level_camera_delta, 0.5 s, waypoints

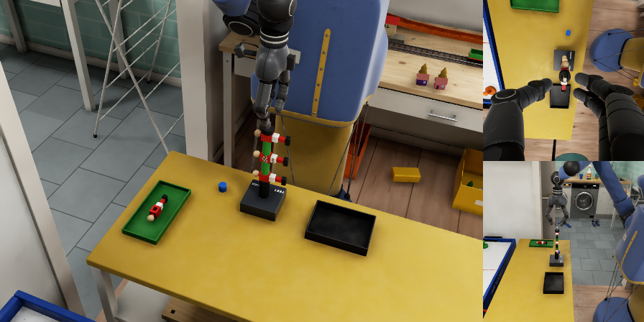R 75 720 981, -1 100 0, 37 0 93, 37, tips 0 -31 177, 15 29 178, -15 29 178. Camera 1042, 1 67 74, 100 -2 0

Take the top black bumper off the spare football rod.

R502531500500500500491t500507499i500495499m500495499
